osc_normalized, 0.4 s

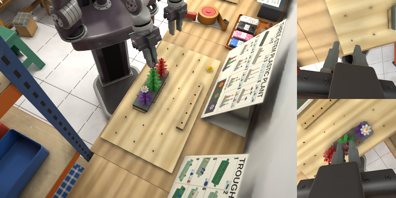R 453 31 221, 38 6 -92, 17 -98 1, 13. L 268 243 133, 14 2 -99, 19 -98 0, 32. Camera 937 -208 873, -46 21 -87, 43 90 -1

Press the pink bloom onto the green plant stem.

[-0.009, 0.031, -0.054, 0.000, 0.000, 0.000, 0.99, 0.000, 0.000, 0.000, 0.000, 0.000, 0.000, 0.31]
